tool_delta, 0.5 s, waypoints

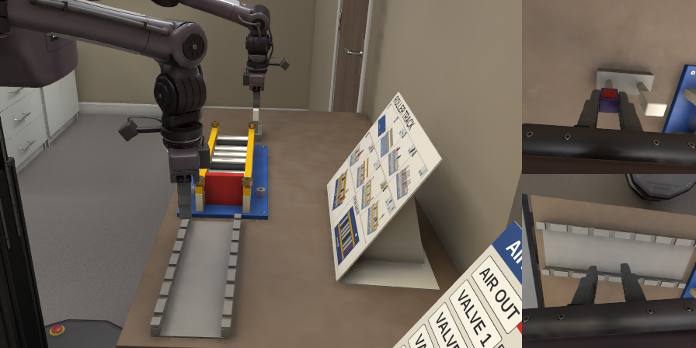R -122 430 794, 0 100 0, -19 0 98, 31. L 0 496 1602, 0 100 0, -2 0 -100, 24. Base. Camera 573, 1 42 91, 100 -3 0

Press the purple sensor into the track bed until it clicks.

R500500500500500500500 L500501459500500500476
